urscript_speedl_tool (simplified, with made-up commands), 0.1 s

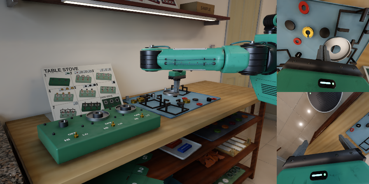R 776 86 1220, 0 100 0, -100 0 -8, 110. L 238 291 1207, 0 100 0, -77 0 -64, 2. Base. Camera 381, 0 24 97, 100 0 0

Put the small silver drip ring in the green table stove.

right: speedl(in_tool([0.001, 0.003, -0.001, 0.00, 0.00, 0.00]), a=5)
right: rq_move(0)
left: speedl(in_tool([0.017, 0.238, -0.020, 0.00, 0.00, 0.00]), a=5)
left: rq_move(255)
set_base([0.000, 0.000, 0.00])
